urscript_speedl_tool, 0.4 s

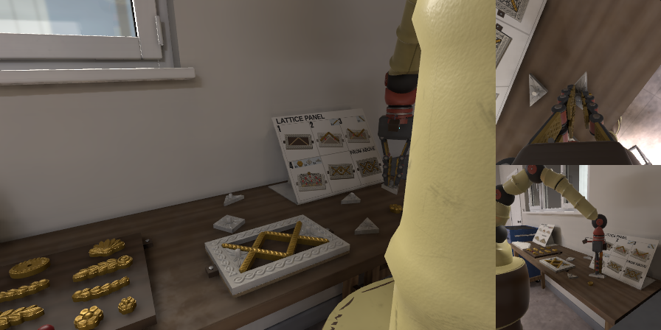R 411 269 744, 0 100 1, 84 0 -54, 11. Base. Camera 1160, -1 27 96, 100 5 0

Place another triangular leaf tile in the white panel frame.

speedl(in_tool([-0.220, -0.084, 0.000, 0.00, 0.00, 0.38]), a=5)
rq_move(255)
set_base([0.000, 0.000, 0.000])
